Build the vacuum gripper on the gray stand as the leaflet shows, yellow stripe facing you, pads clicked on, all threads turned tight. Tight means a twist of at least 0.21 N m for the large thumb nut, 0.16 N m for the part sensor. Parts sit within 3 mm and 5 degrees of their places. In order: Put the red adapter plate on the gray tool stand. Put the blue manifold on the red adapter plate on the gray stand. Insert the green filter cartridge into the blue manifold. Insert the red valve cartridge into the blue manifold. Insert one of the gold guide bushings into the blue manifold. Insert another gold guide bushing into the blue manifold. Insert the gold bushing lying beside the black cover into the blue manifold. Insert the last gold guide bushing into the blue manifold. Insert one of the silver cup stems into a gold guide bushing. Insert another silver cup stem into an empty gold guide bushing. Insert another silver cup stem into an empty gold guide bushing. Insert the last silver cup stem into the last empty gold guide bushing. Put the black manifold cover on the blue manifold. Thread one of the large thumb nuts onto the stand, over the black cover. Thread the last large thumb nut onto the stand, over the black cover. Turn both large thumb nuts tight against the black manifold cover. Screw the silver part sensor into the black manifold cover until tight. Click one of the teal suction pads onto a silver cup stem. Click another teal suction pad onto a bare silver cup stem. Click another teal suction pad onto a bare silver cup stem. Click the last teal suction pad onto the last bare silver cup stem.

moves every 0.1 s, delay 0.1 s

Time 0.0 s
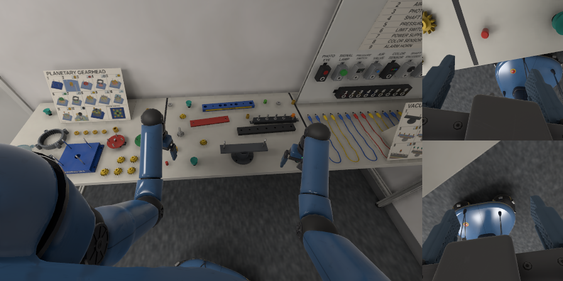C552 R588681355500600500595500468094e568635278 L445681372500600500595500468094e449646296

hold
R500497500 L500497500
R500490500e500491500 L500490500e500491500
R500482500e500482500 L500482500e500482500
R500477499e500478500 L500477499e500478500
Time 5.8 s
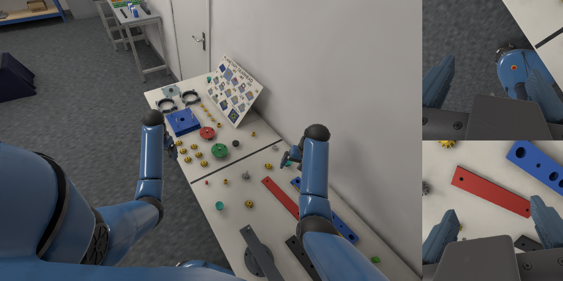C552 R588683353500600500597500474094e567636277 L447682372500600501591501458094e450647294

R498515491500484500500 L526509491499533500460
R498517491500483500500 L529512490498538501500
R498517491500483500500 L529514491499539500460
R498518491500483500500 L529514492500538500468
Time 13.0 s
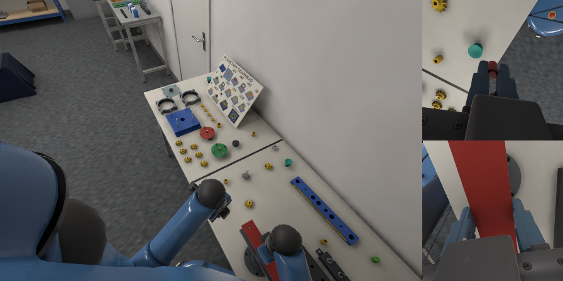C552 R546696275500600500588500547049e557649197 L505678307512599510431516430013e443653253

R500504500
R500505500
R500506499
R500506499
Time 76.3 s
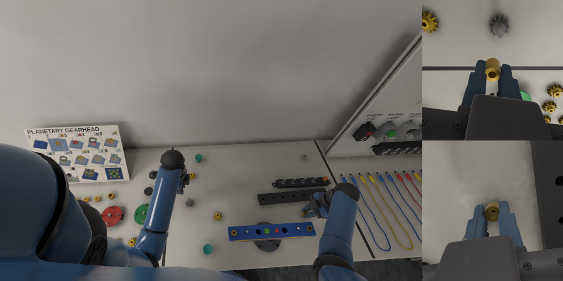C552 R605720318472596498494500600018e576645256 L466693334500600500486500401019e451654259

hold
hold
R499490500
R497478499
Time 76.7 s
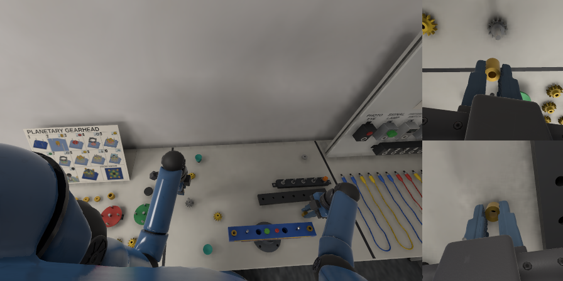C552 R604719318472596498494500600018e575645255 L466693334500600500485500401019e451654258

R493466498 L500499500
R487459495
R479457492501500500500
R472459489502500499500
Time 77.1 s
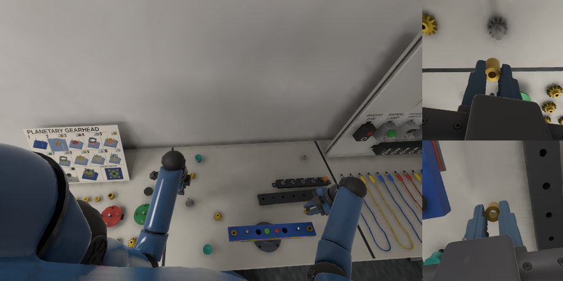C552 R599702316473596500494499600018e570648250 L467693334500600500486500401019e450654258

R467464488505500497500
R463469488509500496500
R459475486510500496500
R455481485508500498500
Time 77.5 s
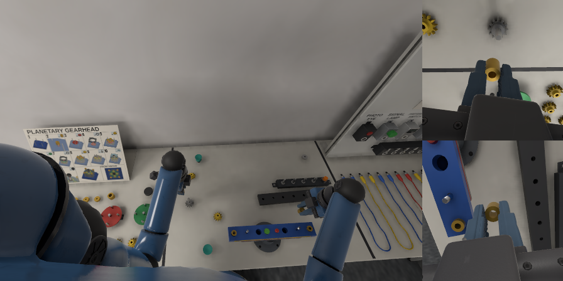C552 R583688310480597511494488599018e559653236 L467693334500600500486500401019e451654258

R453487483
R452492482502499502500
R451498482499499504500
R452503481496500505500
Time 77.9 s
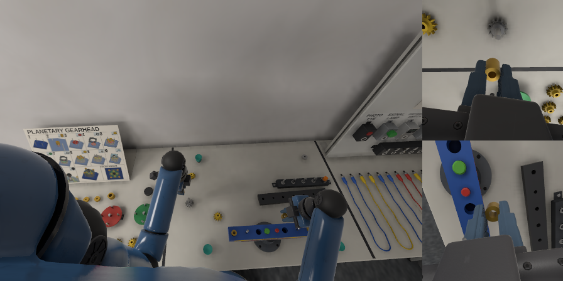C552 R562684303478597514494484599018e552654223 L467693334500600500486500401019e451654258

R455511481493500504500
R460518483490500504500
R473519488491500503500
R487516494493500502500
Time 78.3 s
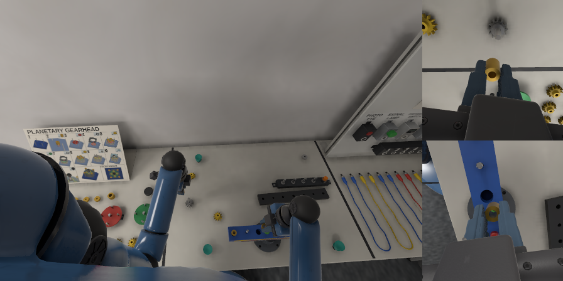C552 R545690296474596502494496600018e552653217 L467693334500600500486500401019e451654258

R495510498
R499505499
R500502499499500500500
R500501500
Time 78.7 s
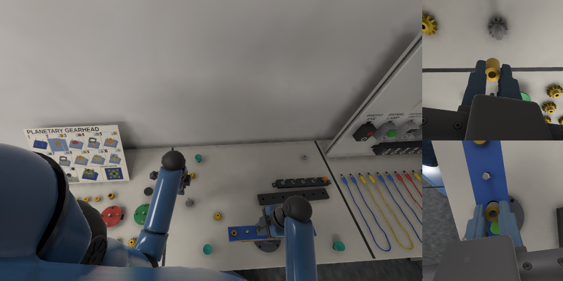C552 R544694295473596498495500600018e552653218 L467693334500600500486500401019e451654258

hold
hold
R500500500
R500501500500500502500
R501502499500500503500
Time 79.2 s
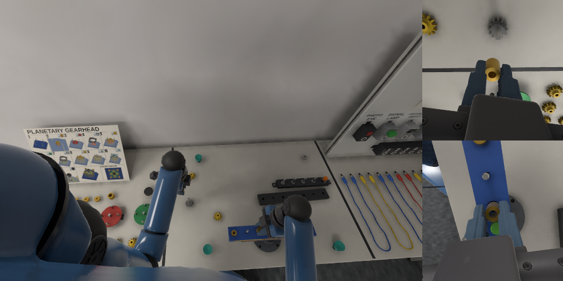C552 R544694295472596498494500600018e552653218 L467693334500600500486500401019e451654258

R501503499
R500503500
R499502500
R499502500
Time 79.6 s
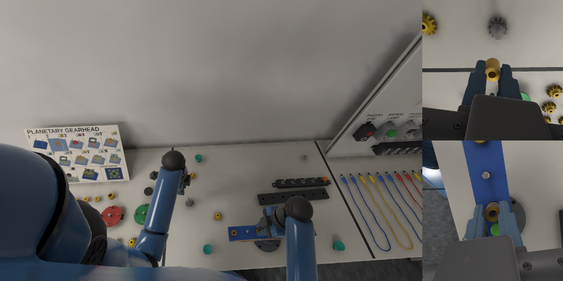C552 R544695295470595498495500600018e552653218 L467693334500600500486500401019e451654258

R500502500
hold
R500501500
R500502499
